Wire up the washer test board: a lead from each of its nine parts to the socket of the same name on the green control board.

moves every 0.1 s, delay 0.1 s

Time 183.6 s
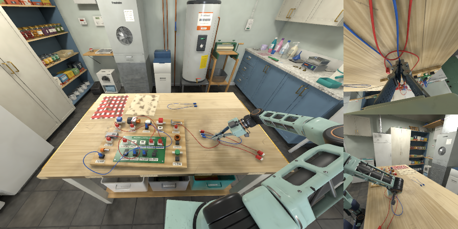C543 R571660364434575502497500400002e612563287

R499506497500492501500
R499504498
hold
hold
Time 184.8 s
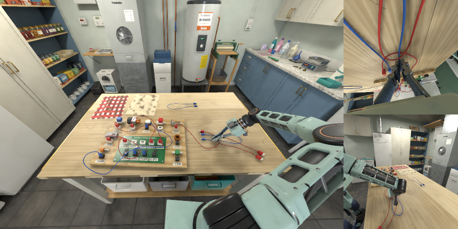C543 R571662364433574495507500400007e611567291

hold
R499492500500502500500
R497478500500504500500
R491473500500509499500
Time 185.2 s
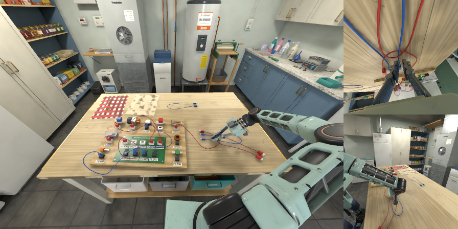C543 R570660363433574496505500400014e611566290

R483479501500517498500
R478487500500521499500
R478490500500521501500
R482492501500517502509
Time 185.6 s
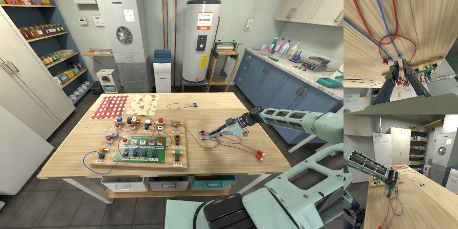C543 R563652364436576513480500402014e609553282

R488495501500513502500
R493497501500508501500
R497499500
R499500500
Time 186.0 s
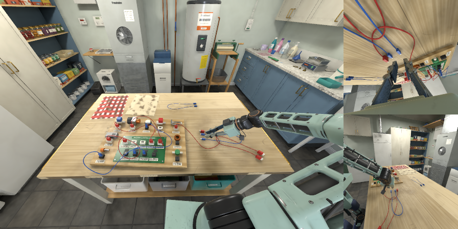C543 R558650364438575524464500407023e608547276

hold
hold
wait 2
R501501500500496500500
R502503501500491500500
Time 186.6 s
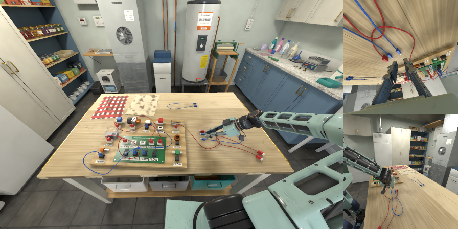C543 R558650364437574523465500406023e608547276

R503504502500488500500
R502506501500487499500
R500513501500489499500
R498520501500492500500
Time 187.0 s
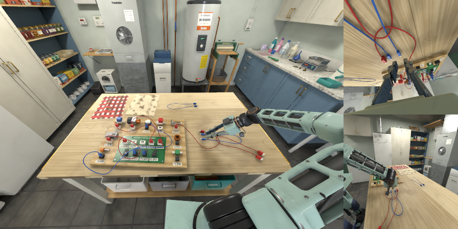C543 R559652365435575512482500402023e609552281

R497521501
R497518500
R497514500
R498510500
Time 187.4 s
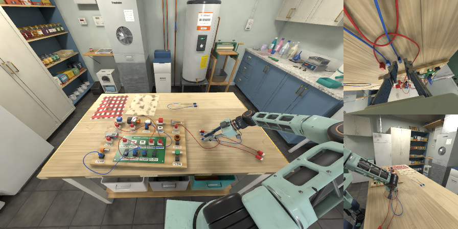C543 R558661365434574509487500401023e610558286

hold
hold
hold
R500500500500500500477
hold
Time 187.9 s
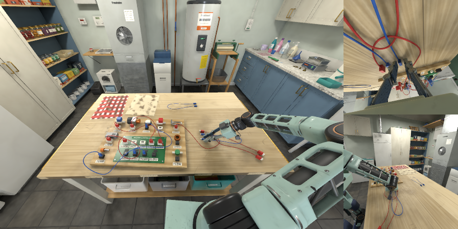C543 R557662365434575509487500401023e610560287

hold
hold
hold
hold
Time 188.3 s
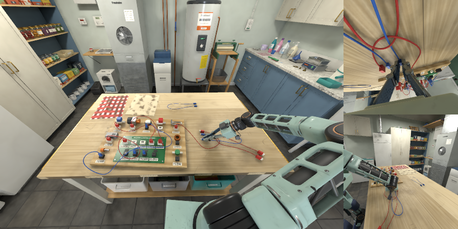C543 R557662365434575509487500401009e610560287

hold
hold
R500484500
R499468500500500498500
R492460498500500490500
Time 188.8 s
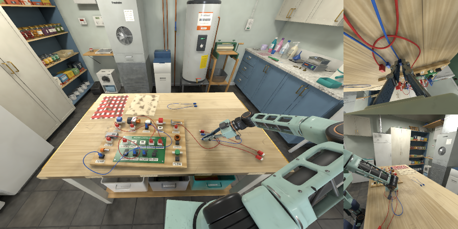C543 R557660365434574509487500401009e610558286

R484461496499499482500
R476465495498499477500
R472472494498499475500
R471476493497498474500
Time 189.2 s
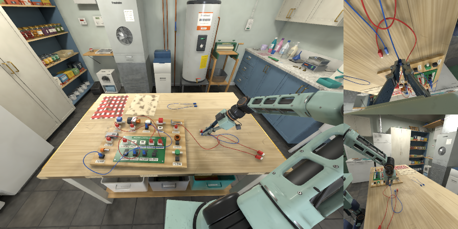C543 R551643363453588508487502401009e594533285

R470477493497498474500
R470478494497498474500
R469480494498499474500
R467485493498499474500
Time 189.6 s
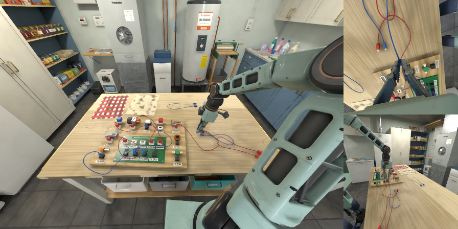C543 R538633361491599504491503400009e562514287

R466489492497499474500e460500519
R464494492497499474500e464509530
R463498492497499474500e462517539
R462501492497499474500e457525543
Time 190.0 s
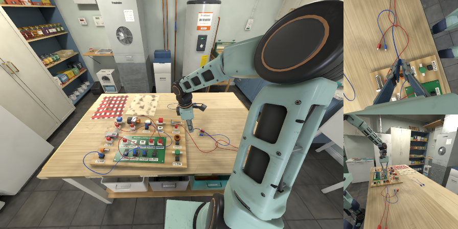C543 R523627357530596501494503400009e542513295

R462504492497499474500e451532544
R467512492497499474500e447539542
R474522493498498476500e447545538
R485530496498499484500
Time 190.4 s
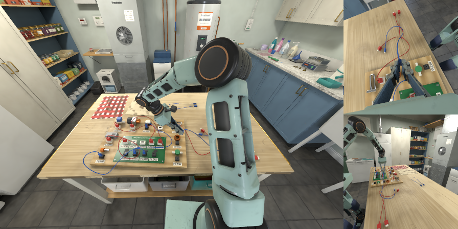C543 R508629354564577498495501400009e522526314

R494533498
R500525499500500500500
R500513499
R500505500
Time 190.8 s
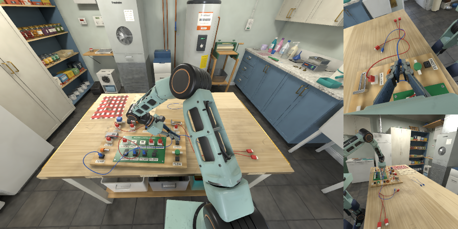C543 R504642353575566497496500400009e510539323

R500502500
hold
hold
R499502503500500499500
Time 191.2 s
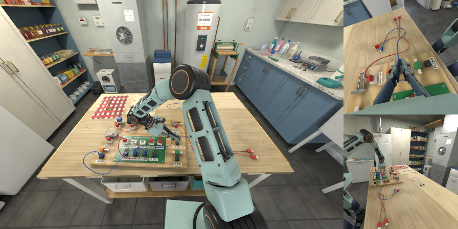C543 R504643353574567497496500400009e510540323

R497505505
R496508506500500499500
R497508505
R498507504
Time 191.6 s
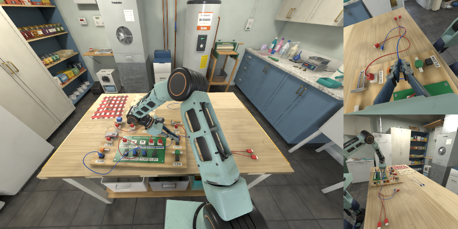C543 R503645355575566497496500400009e509542325

R499507502
R500507501
R500506501
R499505500
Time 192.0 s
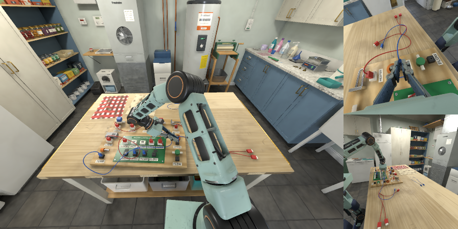C543 R502648356575566497496500400009e508545326

R499505500
R500506500
R500507500500500500500
R500510500
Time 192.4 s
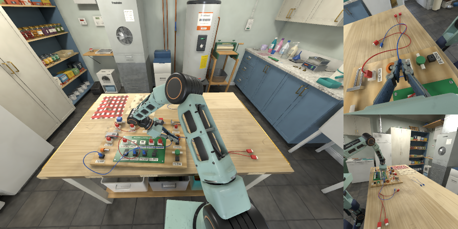C543 R502650356575566497496500400009e507546327

R501512500
R501514500
R501514500
R501513500
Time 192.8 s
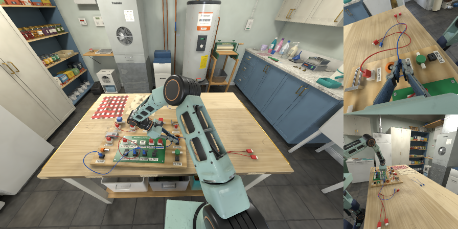C543 R502652356577564497496501400009e505548328

R501512500
R501508500
R501503500
R501502500
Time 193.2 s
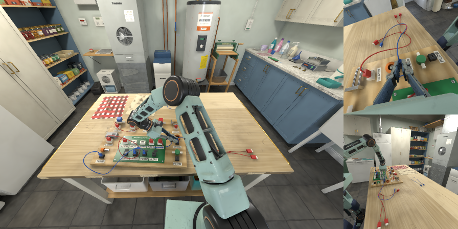C543 R502652357577564497496501400009e505549328

hold
hold
R500500500500500500500
hold
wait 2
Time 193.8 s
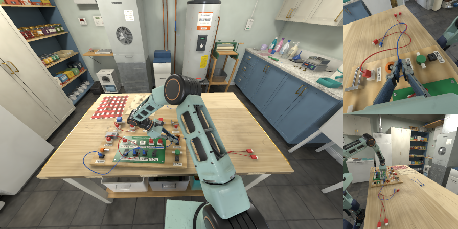C543 R502652356576565497496500400009e506547327

R500500500500500500512
hold
hold
hold
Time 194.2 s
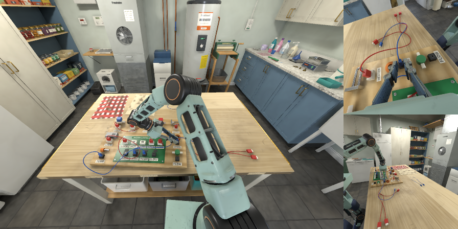C543 R502652356576565497496500400021e506547327

R496497500
R486488501
R480476501500500501500
R481460501500500503500
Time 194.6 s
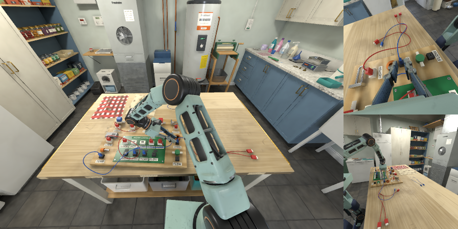C543 R498648356576565497496500400021e505547326

R492453502502500507500
R505456504504501515500
R519469506505502521503
R529484508505503523500
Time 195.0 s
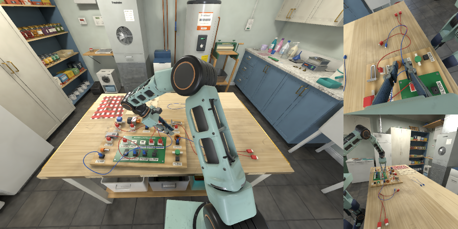C543 R497630358564577500496504400021e512533318

R532494510505503524500
R534498511505502524500e551472465
R536498511505503525500
R535499511505503524500
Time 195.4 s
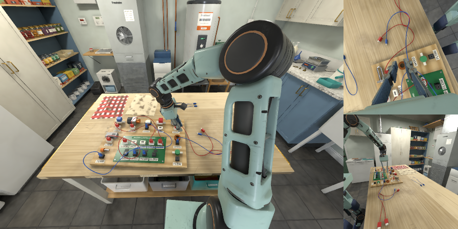C543 R511627362533594505490509401024e534517303

R535499512505503524500
R535500511504503525500
R536502511504503525500
R535506511504503524500
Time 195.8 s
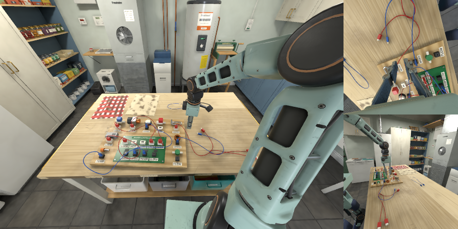C543 R526627366496599511482510402024e552512289

R535508511504503524500
R535511511503503524500
R534513511503503524500
R532515511503502525500
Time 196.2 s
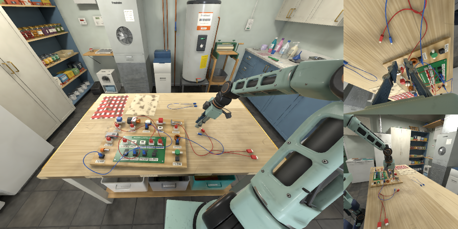C543 R541631371462591516475507404024e577520286

R531519509503502524500
R524527507502502519500
R514530506501501513500
R504528504
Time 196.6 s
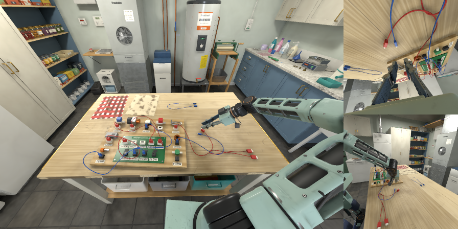C543 R552641375436574520471501404024e603544284

R499520501500500501500
R498510500
hold
hold
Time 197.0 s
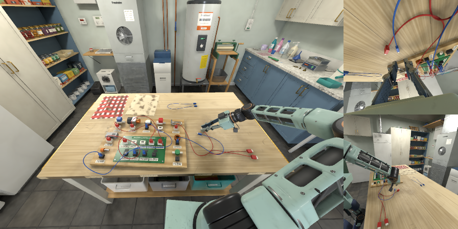C543 R553648375433572520471500404024e608553286

hold
R503509499500502498495
R505518499499504497500
R502522500499503497500
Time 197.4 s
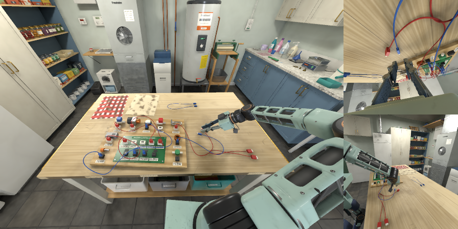C543 R554651375435573521469500405022e608553286

R498523501
R496520501
R497515501
R498511500
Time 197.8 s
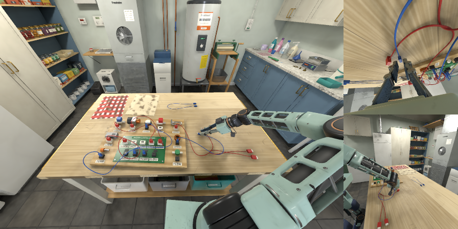C543 R553660375437574522467500405019e608557288

R499507500
R499503500
R500501500
hold
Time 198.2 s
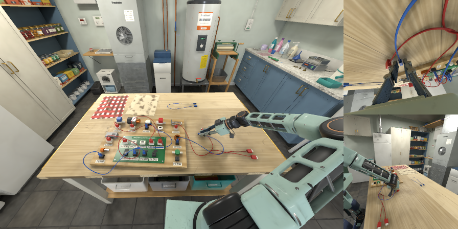C543 R553662376437574522467500406019e609559290

R500500500500500500481
hold
hold
hold
